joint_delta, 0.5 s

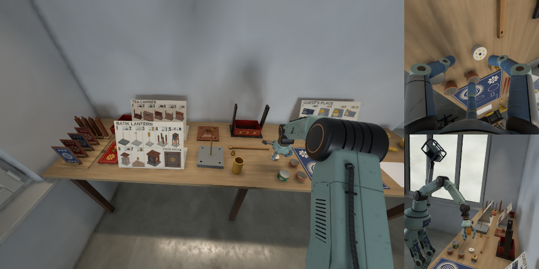R joints 16 46 78 -13 31 42, 635 -220 905, 27 -23 -93, 62 -70 35, 70, tips 0 -43 147, 37 22 147, -37 22 147. Torso joints 291. Base. Head 3 41. Camera 56 214 1551, 75 4 -66, 5 -100 0

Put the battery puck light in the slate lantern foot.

R487585409435523566499i500500500m500500500 B500500500
